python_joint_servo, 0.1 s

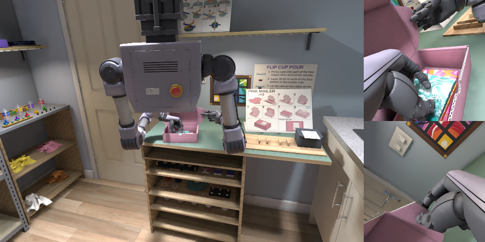R joints -4 11 85 -72 40 168, 506 -144 969, 26 97 -3, 97 -26 -3, 0, tips 15 42 124, 21 53 125, 5 43 72, -11 40 64, -27 38 58. L joints 1 -4 97 -139 76 133, 423 13 872, -8 -30 -95, -66 73 -18, 9, tips 15 -29 124, 22 -63 125, 5 -44 74, -11 -41 66, -27 -37 59. Torso joints 741. Base. Camera -882 -158 1448, 93 11 -36, 10 -99 -4
right.servo_j([-0.077, 0.184, 1.477, -1.252, 0.690, 2.940])
right.gripper.move(0.000)
right.move_thumb(0.015, 0.042, 0.124)
right.move_index(0.021, 0.053, 0.125)
right.move_middle(0.005, 0.043, 0.072)
right.move_ring(-0.011, 0.040, 0.064)
right.move_little(-0.027, 0.038, 0.058)
left.servo_j([0.016, -0.061, 1.688, -2.423, 1.333, 2.321])
left.gripper.move(0.009)
left.move_thumb(0.015, -0.029, 0.124)
left.move_index(0.022, -0.063, 0.125)
left.move_middle(0.005, -0.044, 0.074)
left.move_ring(-0.011, -0.041, 0.066)
left.move_little(-0.027, -0.037, 0.059)
torso.move(0.741)
base.move(0.000, 0.000, 0.000)

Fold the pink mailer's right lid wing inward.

right.servo_j([-0.168, 0.117, 1.582, -1.268, 0.510, 2.907])
right.move_thumb(0.020, 0.072, 0.108)
right.move_index(0.019, 0.023, 0.107)
right.move_middle(0.005, 0.043, 0.069)
right.move_ring(-0.011, 0.040, 0.061)
right.move_little(-0.027, 0.038, 0.055)
left.servo_j([0.008, -0.058, 1.674, -2.417, 1.318, 2.306])
left.gripper.move(0.021)
left.move_thumb(0.010, -0.018, 0.125)
left.move_index(0.022, -0.064, 0.125)
left.move_little(-0.027, -0.037, 0.060)
